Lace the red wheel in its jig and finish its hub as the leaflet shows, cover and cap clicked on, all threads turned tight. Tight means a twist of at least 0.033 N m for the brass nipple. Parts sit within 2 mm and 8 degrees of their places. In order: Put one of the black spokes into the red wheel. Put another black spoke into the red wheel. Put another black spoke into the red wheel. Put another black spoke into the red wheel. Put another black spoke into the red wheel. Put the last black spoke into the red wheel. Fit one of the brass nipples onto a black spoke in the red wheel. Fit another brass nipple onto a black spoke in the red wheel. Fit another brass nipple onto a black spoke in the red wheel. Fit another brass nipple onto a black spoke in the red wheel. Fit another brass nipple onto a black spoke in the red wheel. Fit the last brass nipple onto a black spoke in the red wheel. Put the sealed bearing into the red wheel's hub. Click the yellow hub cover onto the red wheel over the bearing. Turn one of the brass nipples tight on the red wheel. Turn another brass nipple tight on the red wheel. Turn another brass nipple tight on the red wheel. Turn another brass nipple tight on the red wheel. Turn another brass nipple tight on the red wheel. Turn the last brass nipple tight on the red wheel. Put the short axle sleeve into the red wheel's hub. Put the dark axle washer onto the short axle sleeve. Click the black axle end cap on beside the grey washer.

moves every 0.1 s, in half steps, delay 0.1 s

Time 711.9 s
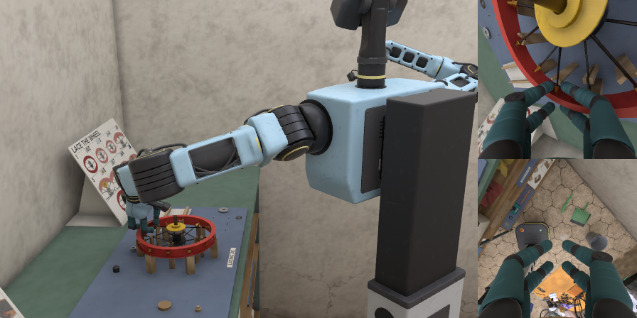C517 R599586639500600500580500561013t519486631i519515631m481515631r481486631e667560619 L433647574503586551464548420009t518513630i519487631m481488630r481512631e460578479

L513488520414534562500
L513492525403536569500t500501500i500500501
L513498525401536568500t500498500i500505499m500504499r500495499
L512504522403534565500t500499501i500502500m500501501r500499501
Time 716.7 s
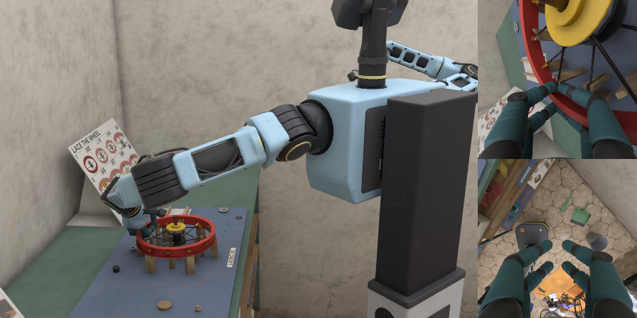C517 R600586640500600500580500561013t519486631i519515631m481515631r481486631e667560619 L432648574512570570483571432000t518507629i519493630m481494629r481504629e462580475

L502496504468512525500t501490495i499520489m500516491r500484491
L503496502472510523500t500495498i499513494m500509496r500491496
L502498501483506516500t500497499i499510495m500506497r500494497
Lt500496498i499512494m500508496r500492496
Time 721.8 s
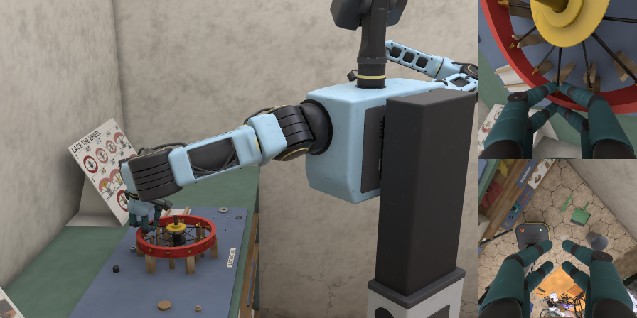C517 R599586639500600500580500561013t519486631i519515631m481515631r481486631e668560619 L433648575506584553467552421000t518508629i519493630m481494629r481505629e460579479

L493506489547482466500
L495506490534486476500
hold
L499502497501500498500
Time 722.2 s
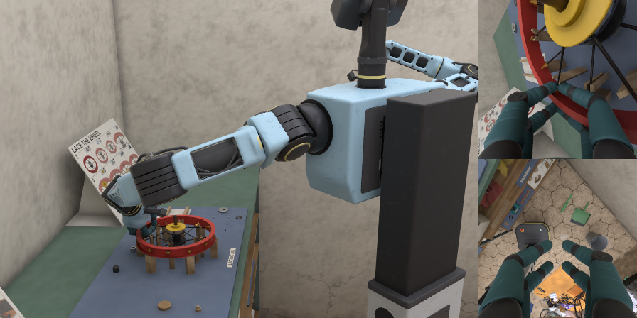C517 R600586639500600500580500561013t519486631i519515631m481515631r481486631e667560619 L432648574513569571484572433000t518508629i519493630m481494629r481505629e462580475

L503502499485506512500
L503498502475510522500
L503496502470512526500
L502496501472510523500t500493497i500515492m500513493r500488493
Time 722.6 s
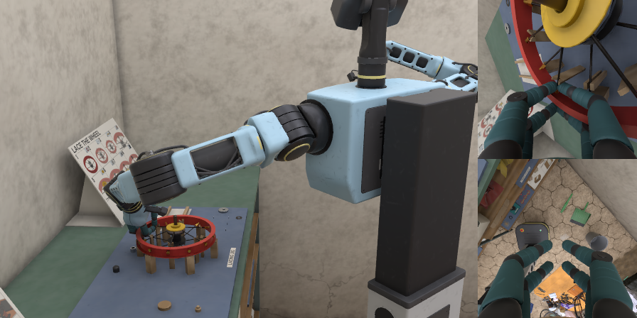C517 R599586640500600500580500561013t519486631i519515631m481515631r481486631e667560619 L432648574509578562474562426000t518507629i519493630m481494629r481505629e461579477

Lt500497499i500509496m500507497r500494497
hold
Lt501495498i500513494m500509495r500491495
L499500497t501494497i500515492m500512494r500488494
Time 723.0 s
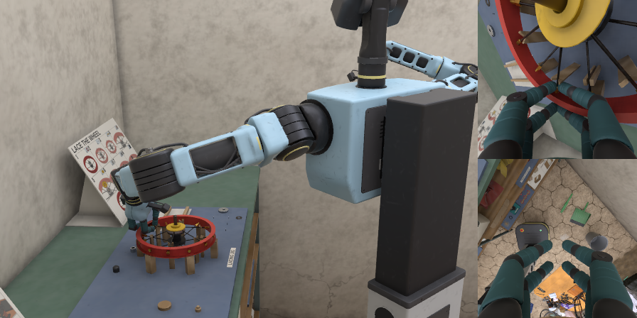C517 R600586640500600500580500561013t519486631i519515631m481515631r481486631e667560619 L432648574505583555469554422000t518508629i519492630m481494629r481506629e461578478

Lt500492497i500518491m500514493r500486493
Lt500493497i500515493m500512494r500488494
Lt500498499i500505498m500504498r500496498
L501498498499502502500t500501500i500499500m500499500r500501500
L502494497490504508500t500502500i500498500m500498500r500502500
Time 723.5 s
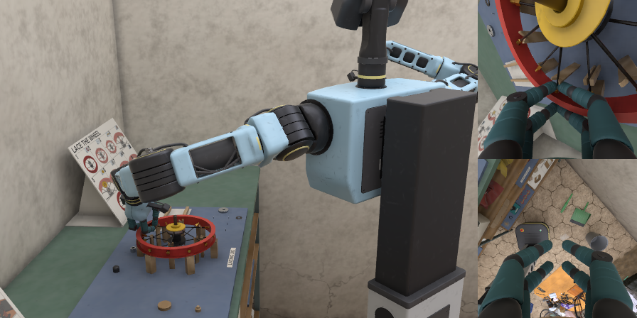C517 R600586640500600500580500561013t519486631i519515631m481515631r481486631e667560619 L432648574505583555469554422000t518508629i519492630m481494629r481506629e461578478

L506490499478510517500t500501500i500500499m500499500r500501500
L510486504455518531500t500502500i500499500m500498500r500502500
L514486511433526548500t500501500
L514488518414532562500
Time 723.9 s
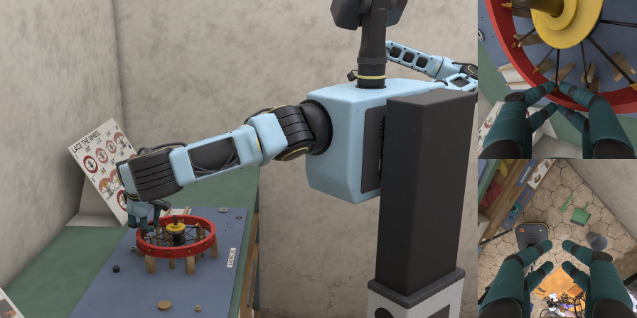C517 R599586639500600500580500561013t519486631i519515631m481515631r481486631e667560619 L433647574501589545460541418004t518509629i519489630m481492629r481508629e460578481

L513492525404536567500t500499500i500501500e486514651
L512498526401536568500e501516670
L511502523403536565500t500500501i500500499m500499501r500501501
L511506516418530553500t500502501i500499500m500498501r500502501
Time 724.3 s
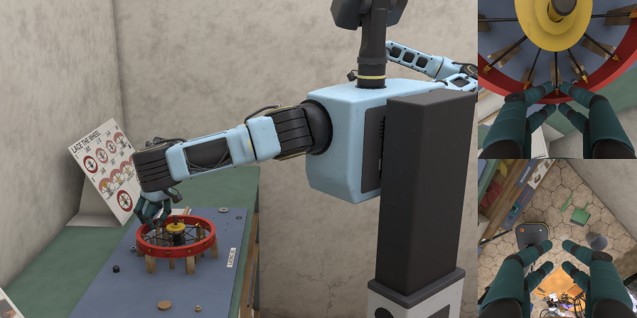C517 R599586640500600500580500561013t519486631i519515631m481515631r481486631e667560619 L434647576471596498439480423004t518509629i519489631m481491630r481509629e457581502

L508508510435522540500
L504508505455514526500t500502501
L500506500473508516500i500499501m500499501r500502501
Lt500498499i500503499m500504499r500497499
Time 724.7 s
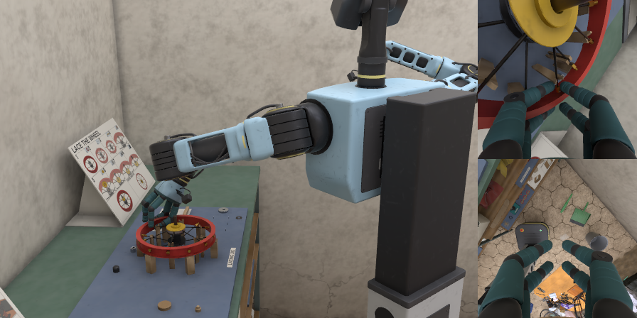C517 R600586640500600500580500561013t519486631i519515631m481515631r481486631e668560619 L435648578445577468441437450007t518511630i519488630m481489630r481511630e462584522

L499502497495502504500r500496499
L499502497t500497499i500503499
hold
hold
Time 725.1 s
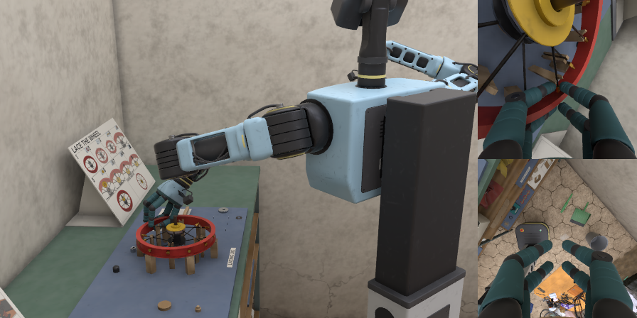C517 R600586640500600500580500561013t519486631i519515631m481515631r481486631e668560619 L435648578441573464442432455004t518510630i519490630m481492630r481508630e463584525

hold
Lm500501500r500499500
hold
hold
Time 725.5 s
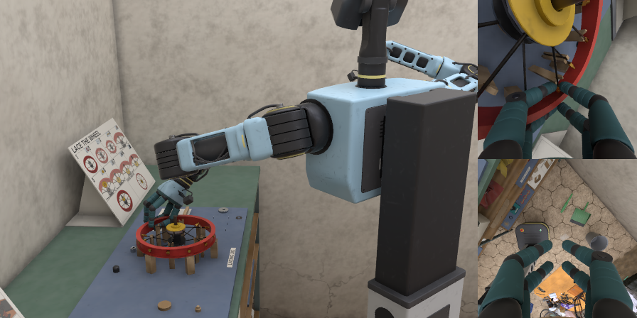C517 R600586640500600500580500561013t519486631i519515631m481515631r481486631e668560619 L435648578441573464442432455002t518510630i519491630m481493630r481508630e463584525

hold
Lt500498500
hold
Lm500502499r500498499
Lt500498499i500502500
Lt500497499i500503500m500503499r500497499
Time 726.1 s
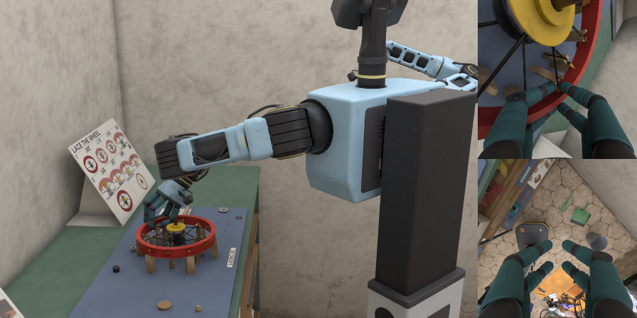C517 R600586640500600500580500561013t519486631i519515631m481515631r481486631e668560619 L435648578441573464442432455002t518510631i519491630m481493630r481507630e463584525

Lt500493497i500510496m500509496r500491496
Lt500489495i500515493m500515493r500485493
L499500497508498495500t500493497i500510496m500509496r500491496
L498498496519494488500i500508497m500507497r500493497
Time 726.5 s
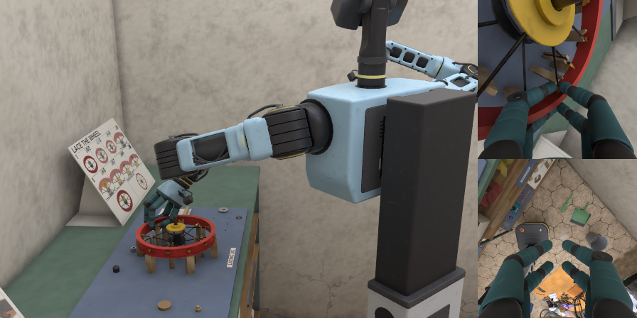C517 R600586640500600500580500561013t519486631i519515631m481515631r481486631e668560619 L435649578441573464442432455000t519508630i519492630m481494629r481506629e463584525

L495496492537488478500t500494498
L493494489551482471500t500493497i500510496m500509496r500491496
L491494488560478464500t500491496i500512494m500512494r500488494
L490494486565478460500t500489495i500514493m500514493r500486493
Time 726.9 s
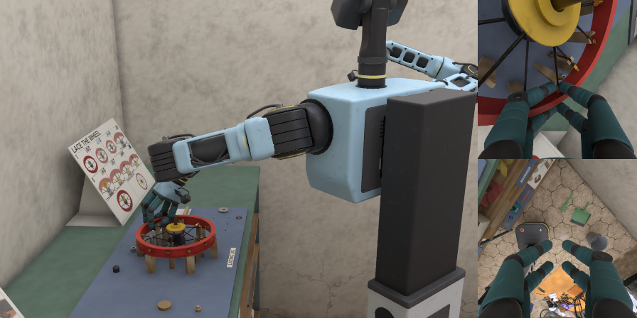C517 R600587640500600500580500561013t519486631i519515631m481515631r481486631e668560619 L434648578451584475439447441000t519509630i519493630m481494629r481506629e460583517

L491496485566476458500t500487494i500516491m500517491r500484491
L491496485566476458500t500486493i500519489m500519489r500481489
L491498485566474458500t500486493i500520488m500520488r500480488
L491500485565474456500
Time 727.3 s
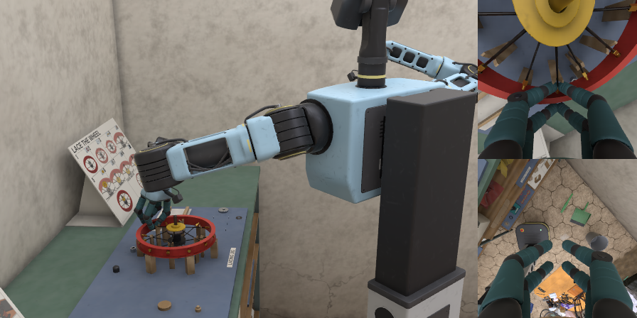C517 R600586640500600500580500561013t519486631i519515631m481515631r481486631e668560619 L433648577475597504441488420000t518508630i519493630m481495629r481505629e458582499

L493502484565476456500
L493504484563476455500
L493504484563476455500
L493506484565476453500
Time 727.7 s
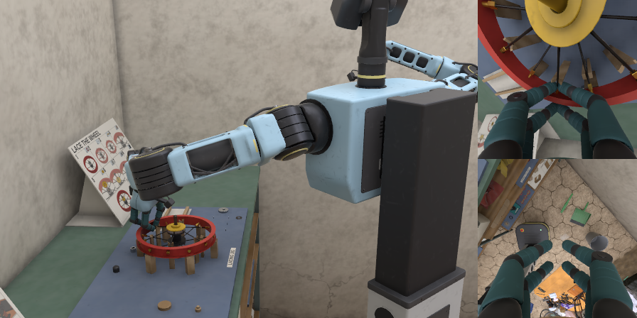C517 R599586639500600500580500561013t519486631i519515631m481515631r481486631e668560619 L433648575497592538456533416000t518507629i519493630m481495629r481505629e459580484

L492506486556478459500
L493506489546482467500
L493504493530488478500
L496502495
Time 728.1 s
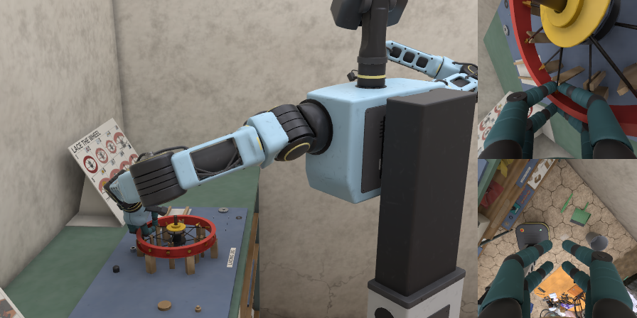C517 R599586639500600500580500561013t519486631i519515631m481515631r481486631e668560619 L432649574512574566479567429000t518507629i519492630m481495629r481505629e462580476

L499502497498500503500
L502500501483506516500
L502496504474510524500i500522487
L502494504468512525500t500491496i500518491m500515492r500485492
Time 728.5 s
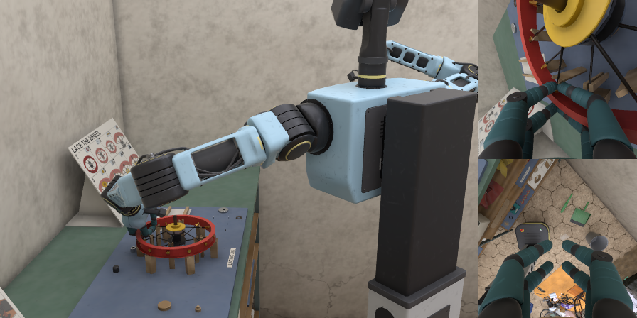C517 R600586640500600500580500561013t519486631i519515631m481515631r481486631e667560619 L432649574512573568481569430000t518507629i519492630m481495629r481505629e462580476

L501494503473510521500t500496498i500511495m500508496r500492496
L500496500t500497499i500509496m500507497r500493497
hold
Lt500495498i500510495m500508496
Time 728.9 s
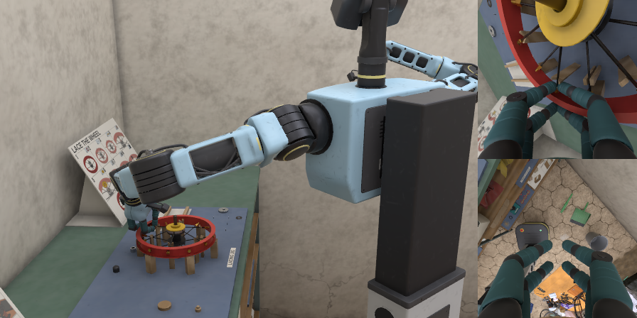C517 R599586640500600500580500561013t519486631i519515631m481515631r481486631e667560619 L432648575506583555469554422000t518508630i519492630m481494629r481506629e461579478

Lt500493497i500513494m500511495r500489495
Lt500492496i500515492m500513493r500487493
Lt500495498i500511495m500509496r500491496
Lt500499500i500502499m500502499r500498499
Lt500502500i500498500m500498500r500502500
Lt500503500i500498500m500498500r500503500
Lt500502500m500498500r500502500
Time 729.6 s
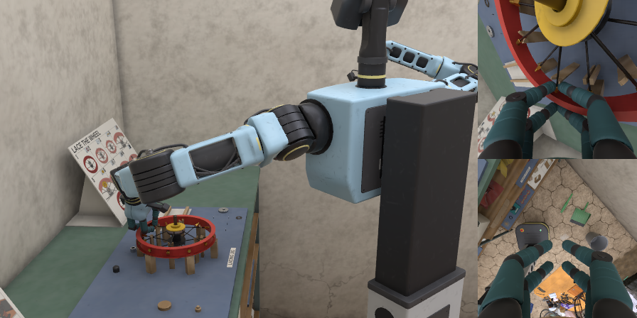C517 R599586639500600500580500561013t519486631i519515631m481515631r481486631e667560619 L432648574506584555468553422003t518509630i519489630m481493630r481507630e461579478

Lm500499500
L503498499498500503500
L504492498489504510500
L507488500474510519500t500501500i500499500m500498500r500501500
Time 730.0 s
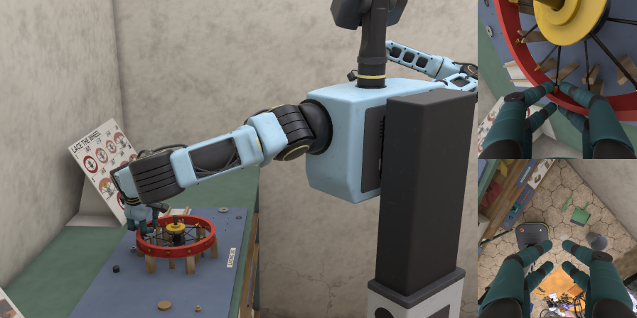C517 R599586639500600500580500561013t519486631i519515631m481515631r481486631e667560619 L432648574505584554468552421005t518510630i519489630m481492630r481509630e460579479

L511484505450520535500e485496547
L513486513429528550500t500501500m500497500r500502500
L513488520412536563500t500502501i500499501m500497501r500503501
L513494525403538569500t500501501i500500501m500498501
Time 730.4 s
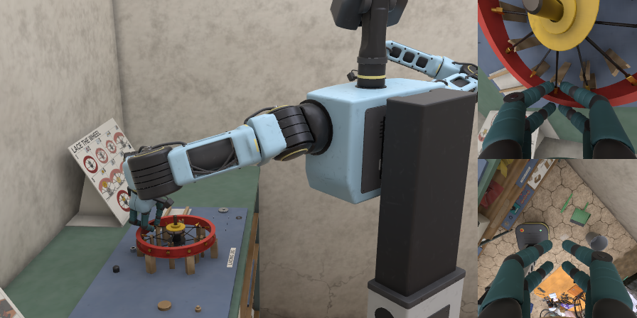C517 R599586639500600500580500561013t519486631i519515631m481515631r481486631e667560619 L433647574495594533453526416007t518511630i519488630m481490630r481510630e459579485

L513500525401538568500
L512504522405534561500
L509506515422526550500t500501500m500499500
L506508509441520539500
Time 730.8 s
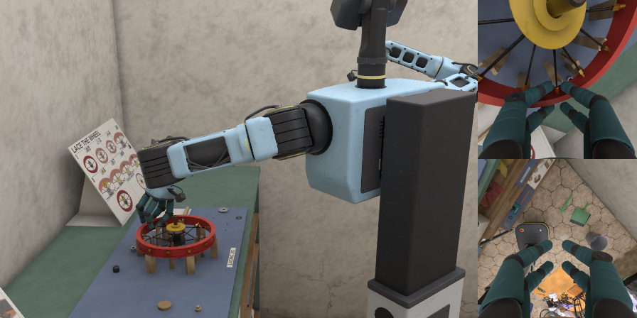C517 R599586640500600500580500561013t519486631i519515631m481515631r481486631e667560619 L434647577460590484437461433008t518512631i519488631m481488631r481512631e459583511

L503508502461514525500
L501506498476508516500t500499500i500502499m500501500
Lt500497499i500506498m500505499r500496499
hold
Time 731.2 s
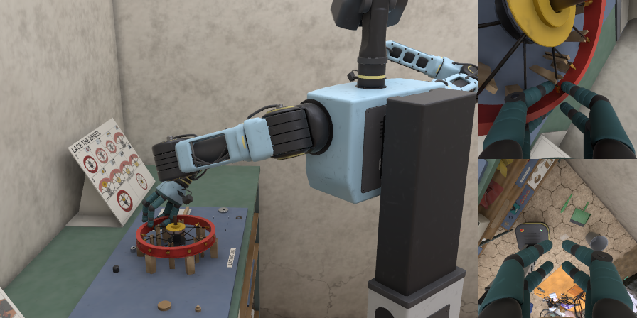C517 R600586640500600500580500561013t519486631i519515631m481515631r481486631e668560619 L435648578443574465441433454008t518513631i519488631m481487631r481512631e463585524

hold
Lt500498500i500503499r500497499
L499500497i500503499
Lm500501499
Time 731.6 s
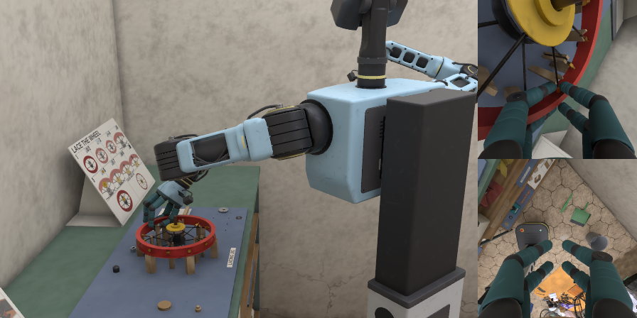C517 R600586640500600500580500561013t519486631i519515631m481515631r481486631e668560619 L435649578441573464442432455003t518510630i519492630m481492630r481508630e463585525

Lt500498499i500504499m500502499
Lr500499500
hold
Lr500498500
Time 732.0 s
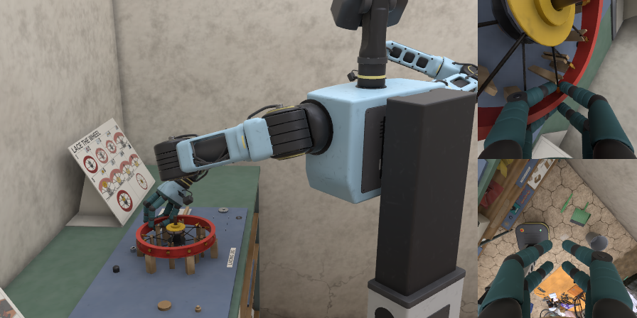C517 R600586640500600500580500561013t519486631i519515631m481515631r481486631e668560619 L435649578441573464442432455002t518510630i519492630m481493629r481508629e463585525

Lt500495498i500508496m500506497r500494497
Lt500494498i500510496m500508497r500492497
L499498497508498495500
L498498496519494488500r500493497
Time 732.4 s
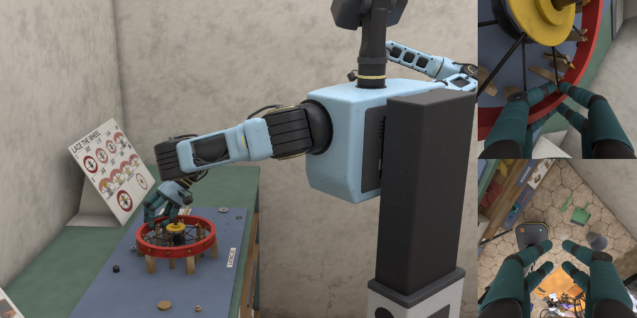C517 R600586640500600500580500561013t519486631i519515631m481515631r481486631e668560619 L435649578442573465442432455000t518509630i519493630m481494629r481506629e463585525

L495496492536488480500t500494498
L493494489551482471500
L491492488560478464500t500493497i500511495m500508496r500491496e475482404
L490494486565476460500t500491496i500513494m500511495r500489495e480482396
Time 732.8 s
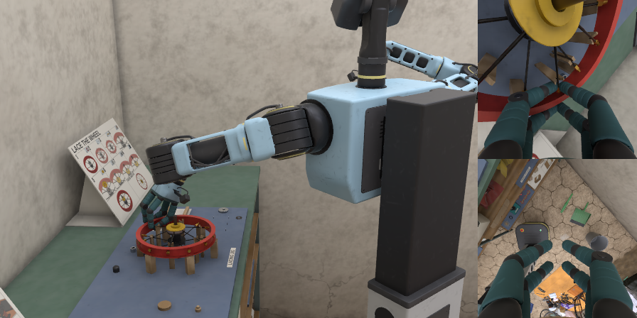C517 R600586640500600500580500561013t519486631i519515631m481515631r481486631e668560619 L434648578454586478439451438000t518509630i519493630m481494629r481506629e460584517

L491494485566476458500t500489495i500516492m500513493r500486493e487484393
L491496485566476458500t500488494i500518490m500516491r500484491e494486395
L491498485566476458500t500487494i500521488m500518490r500482490
L491500485565474456500t500486493i500522487m500519489r500481489
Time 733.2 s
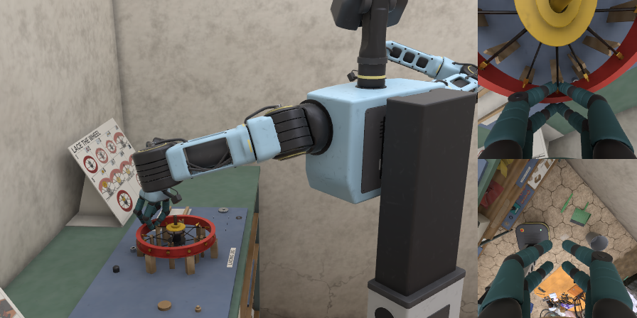C517 R600586640500600500580500561013t519486631i519515631m481515631r481486631e668560619 L433648576480597512444499417000t518508630i519493630m481495629r481505629e457581495

L492502483565474456500
L492504483563476455500
L493506484563476455500
L493506484562476454500
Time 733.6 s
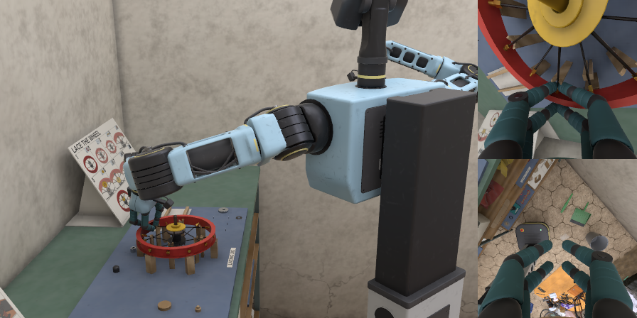C517 R599586639500600500580500561013t519486631i519515631m481515631r481486631e668560619 L433648575502589546462543418000t518508629i519493630m481495629r481505629e460579481

L492506486556478459500
L493506489546482467500
L494504491530488478500
hold
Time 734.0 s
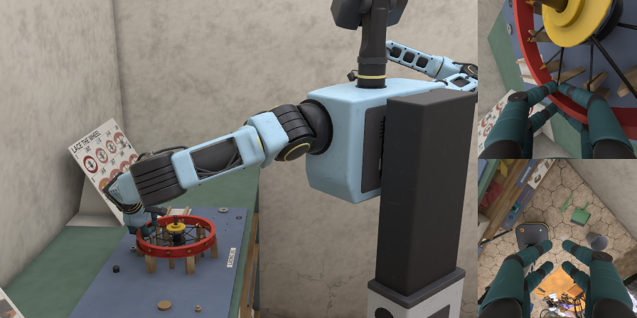C517 R599586639500600500580500561013t519486631i519515631m481515631r481486631e668560619 L432648574512572568481569430000t518508629i519493630m481495629r481505629e462579476

L499502497499500502500
L502500501484506514500
L502498501474512524500t501488494i500523486
L501496503467512527500r500482489
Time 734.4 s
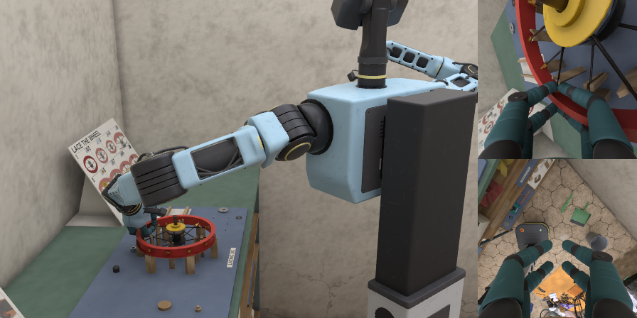C517 R599586640500600500580500561013t519486631i519515631m481515631r481486631e667560619 L432648574511576565477565428000t518507629i519493630m481495629r481505629e461579476

L501496503473510521500t501493497i500516491m500511494r500489494
Lt500497499i500511495m500506497r500494497
L499498497494502506500t500496498i500513493m500508496r500492496
Lt500493497i500516492m500510495r500489494
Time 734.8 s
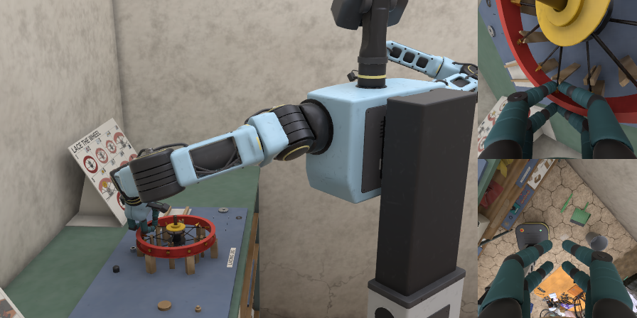C517 R600587640500600500580500561013t519486631i519515631m481515631r481486631e667560619 L432648575506583555469554422000t519508630i519492630m481494629r481506629e460579478

Lt500491496i500518490m500513493r500487493
Lt500490495i500521488m500516491r500484491
L501500498t500489495i500522487m500517490r500483490
Lm500517491
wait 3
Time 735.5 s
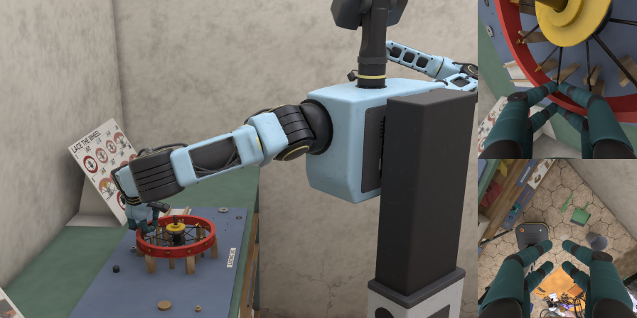C517 R599586640500600500580500561013t519486631i519515631m481515631r481486631e667560619 L432648575505584555468553422000t518507629i519492630m481495629r481505629e460579479

hold
Lm500516491r500484490
Lm500515491r500485490
Lt500491496i500519490m500513492r500487492
Lt500496498i500508496m500504497r500496497
Lt500501500i500499500m500497500r500503500
L502494497492504505500t500502500i500498500m500495501r500504501
L502490497483508513500t500501500m500497501
L508486503460516530500t500502500i500499499m500496500r500503500
